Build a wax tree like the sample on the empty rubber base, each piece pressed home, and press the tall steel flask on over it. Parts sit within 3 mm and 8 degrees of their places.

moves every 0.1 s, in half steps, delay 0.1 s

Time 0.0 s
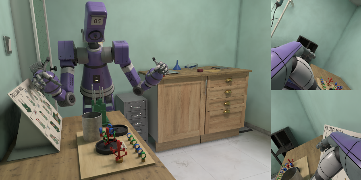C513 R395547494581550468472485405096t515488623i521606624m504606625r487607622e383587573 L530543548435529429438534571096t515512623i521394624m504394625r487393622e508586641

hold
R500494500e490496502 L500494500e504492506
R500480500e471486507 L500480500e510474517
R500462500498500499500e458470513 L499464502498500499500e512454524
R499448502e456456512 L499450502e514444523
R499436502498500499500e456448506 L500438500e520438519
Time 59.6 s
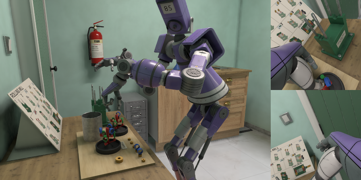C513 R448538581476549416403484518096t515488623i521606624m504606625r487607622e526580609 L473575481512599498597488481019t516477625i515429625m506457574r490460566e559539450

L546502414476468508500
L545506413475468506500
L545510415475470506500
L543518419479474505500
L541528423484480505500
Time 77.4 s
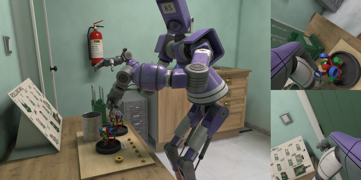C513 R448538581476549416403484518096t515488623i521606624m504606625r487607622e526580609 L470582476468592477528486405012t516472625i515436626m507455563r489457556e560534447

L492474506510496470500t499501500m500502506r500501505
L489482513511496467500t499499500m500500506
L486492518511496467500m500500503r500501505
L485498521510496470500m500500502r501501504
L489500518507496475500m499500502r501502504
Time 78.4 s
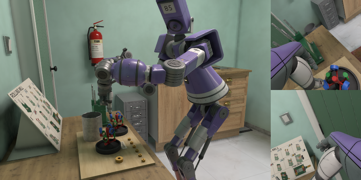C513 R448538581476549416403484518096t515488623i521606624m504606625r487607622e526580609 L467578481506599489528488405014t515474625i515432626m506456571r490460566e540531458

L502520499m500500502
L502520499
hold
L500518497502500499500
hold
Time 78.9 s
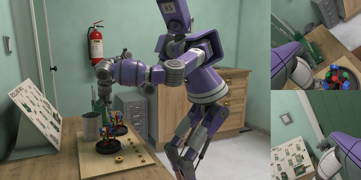C513 R448538581476549416403484518096t515488623i521606624m504606625r487607622e526580609 L467578481506599489528487405014t515474624i515432626m506456574r490460566e540531459

hold
L502496499t500503501i500497500e502492493
L500476497t499510501i499492500
L495450494499492506500t500516501i500486500
L491442491497484512500t500515500i500486500
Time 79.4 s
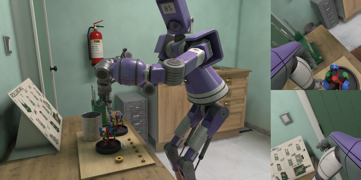C513 R448538581476549416403484518096t515488623i521606624m504606625r487607622e525581609 L467576481507599489528487405019t515477625i515430626m506456574r490460566e539530458

L484456485493470520500t500509499
L474480477488458528500
L468496474488452534500t500501500
L468504474486450535500
L470504475486452535500
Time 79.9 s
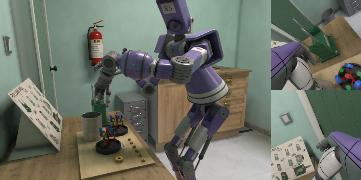C513 R448538581476549416403484518096t515488623i521606624m504606625r487607622e525581609 L461568476492598481556489418040t515491624i515416626m506456574r490460566e547528452

L470504480486456532500
L477504485490466524500
L485504489495476516500
L494502495497488510500
L497500500
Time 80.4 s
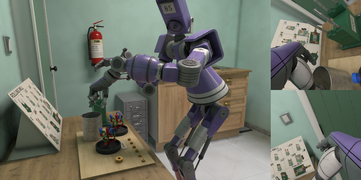C513 R448538581476549416403484518096t515488623i521606624m504606625r487607622e525581609 L454568470478591466583499444040t515491625i515416626m506456574r490460566e553531449

L500500500
hold
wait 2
Li500499500m500501501
Lt500505501i501493501m499500512r500501505
Lt500512500i503486500m498486535r499499525
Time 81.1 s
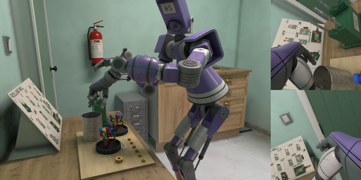C513 R448538581476549416403484518096t515488623i521606624m504606625r487607622e525581609 L453568470477591465583500445040t515491625i515415626m506456575r490460566e554531449

Lt500518499i505482499m498463547r498473550
Lt500516498i505486498m499442538r498445550
Lm500456517r498436529
Lm500473502r499461507
Lm500488499r500481498
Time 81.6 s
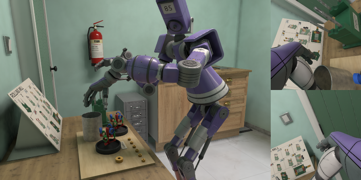C513 R448538581476549416403484518096t515488623i521606624m504606625r487607622e525581609 L453568470477591465583500445096t515511623i521396625m504403626r488404624e554531449

Lr500493498
L498510497r500495499e500496500
L493528490
L491542484
L490552483
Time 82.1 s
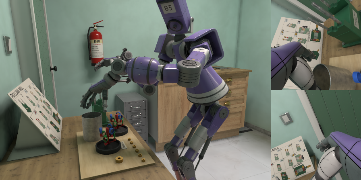C513 R448538581476549416403484518096t515488623i521606624m504606625r487607622e526580609 L453572469477591465583500445096t515512623i521396625m504394626r487393622e553531449

L488546484
L489540485
L492526489
L496514495
hold
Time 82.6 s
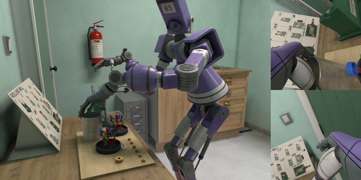C513 R448538581476549416403484518096t515488623i521606624m504606625r487607622e526580609 L450582465477591465583500445096t515512623i521396625m504394626r487393622e552535451

Li500498499
hold
Lt500491502i500505501m500505500r500505500
Lt500496501i500499500
Lr500505500
Lm500504500r500505500
Lm500504500r500505500
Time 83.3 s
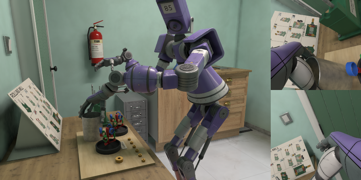C513 R448538581476549416403484518096t515488623i521606624m504606625r487607622e526580609 L450582465477591465583500445095t515508624i521398625m504398626r487398622e552535451

Lm500504500r500505500
Lm500505500r500505500
Lr500505500
Lm500505500r500505500
Lt500485503i500506502m500503500r500499500
Lt501458501i499521504m500510500
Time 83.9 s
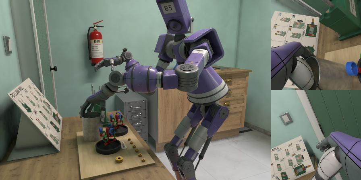C513 R448538581476549416403484518096t515488623i521606624m504606625r487607622e526580609 L450582465477591465583500445093t515509624i521397625m504404625r488407622e552535451

Lt503434491i499535503m500518499
L500488500t504432485i498538501m500523497
L499466498i498538501
L497438500i498538501
L501416502t503435485i498539501m501523497
